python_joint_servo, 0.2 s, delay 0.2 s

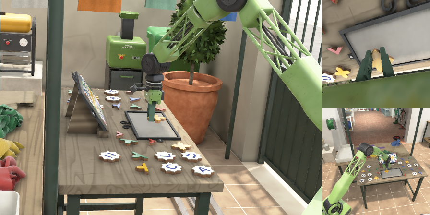R joints 11 46 92 0 42 -54, 915 -163 51, 0 0 -100, 68 -73 0, 21. Torso joints 617. Base. Camera -64 1502 699, 47 -83 -29, -85 -51 9
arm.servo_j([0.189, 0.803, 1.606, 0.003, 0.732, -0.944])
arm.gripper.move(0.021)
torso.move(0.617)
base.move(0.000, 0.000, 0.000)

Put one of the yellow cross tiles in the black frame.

arm.servo_j([0.188, 0.846, 1.622, 0.003, 0.673, -0.942])
arm.gripper.move(0.009)
